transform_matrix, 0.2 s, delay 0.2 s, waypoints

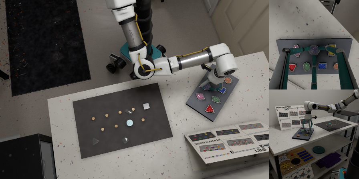R 569 -89 34, 0 0 -100, 42 91 0, 31, tips 0 -22 199, 19 11 199, -19 11 199. Base. Camera 544 -661 1242, -21 22 -95, 74 67 -1
matrix: -0.908 0.418 -0.001 0.569 0.418 0.908 0.003 -0.089 0.002 0.002 -1.000 0.034; gripper: 0.031; thumb: 0.000 -0.022 0.199; index: 0.019 0.011 0.199; middle: -0.019 0.011 0.199
base: 0.000 0.000 0.000

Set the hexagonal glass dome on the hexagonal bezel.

matrix: -0.910 0.414 -0.002 0.569 0.414 0.910 0.003 -0.089 0.003 0.002 -1.000 0.033; gripper: 0.035; thumb: 0.000 -0.024 0.198; index: 0.021 0.012 0.199; middle: -0.021 0.012 0.199
